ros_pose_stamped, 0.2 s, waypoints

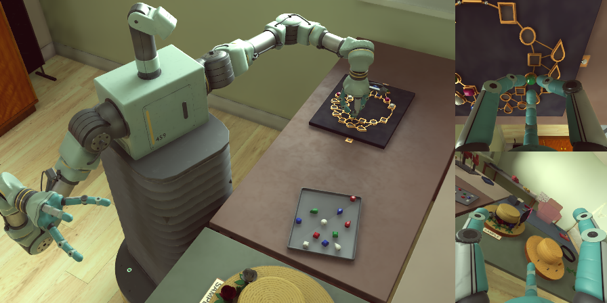R 314 -383 294, 90 43 -7, 43 -90 5, 142, tips 0 -82 147, 71 41 147, -71 41 147. L 259 642 47, 0 0 -100, 77 -64 1, 22, tips 0 19 146, 16 -10 146, -16 -9 146. Base. Camera 1154 -557 1222, -60 43 -68, 62 78 -6
right_pose: {position: {x: 0.3142, y: -0.3829, z: 0.2935}, orientation: {x: -0.709, y: -0.180, z: -0.669, w: 0.131}}
right_gripper: {position: 0.1421}
right_thumb: {thumb_x: 0.0000, thumb_y: -0.0818, thumb_z: 0.1467}
right_index: {index_x: 0.0707, index_y: 0.0408, index_z: 0.1467}
right_middle: {middle_x: -0.0707, middle_y: 0.0408, middle_z: 0.1467}
left_pose: {position: {x: 0.2590, y: 0.6424, z: 0.0470}, orientation: {x: 0.904, y: 0.427, z: 0.001, w: 0.003}}
left_gripper: {position: 0.0219}
left_thumb: {thumb_x: 0.0000, thumb_y: 0.0192, thumb_z: 0.1460}
left_index: {index_x: 0.0163, index_y: -0.0096, index_z: 0.1462}
left_middle: {middle_x: -0.0164, middle_y: -0.0092, middle_z: 0.1462}
base: {forward: 0.0000, left: 0.0000, turn_left: 0.000}

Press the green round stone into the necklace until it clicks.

right_pose: {position: {x: 0.3141, y: -0.3829, z: 0.2935}, orientation: {x: -0.709, y: -0.180, z: -0.669, w: 0.132}}
left_pose: {position: {x: 0.2589, y: 0.6426, z: 0.0501}, orientation: {x: 0.904, y: 0.427, z: 0.001, w: 0.002}}
left_gripper: {position: 0.0227}
left_thumb: {thumb_x: 0.0000, thumb_y: 0.0193, thumb_z: 0.1460}
left_index: {index_x: 0.0160, index_y: -0.0094, index_z: 0.1462}
left_middle: {middle_x: -0.0165, middle_y: -0.0094, middle_z: 0.1462}
base: {forward: -0.0002, left: 0.0000, turn_left: 0.000}
